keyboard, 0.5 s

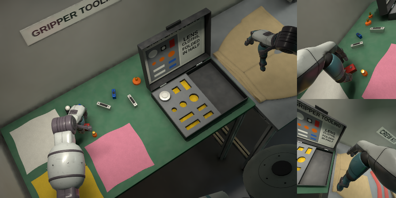R 416 1162 866, 0 100 0, -27 0 96, 119, tips 21 -14 152, 30 130 154, 6 130 155. L -376 1426 677, 0 100 0, 3 0 -100, 56, tips 21 -20 153, 30 -96 155, 6 -96 154. Base. Camera 1490, -4 87 49, 100 4 0

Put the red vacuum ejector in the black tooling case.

L> a3 f25
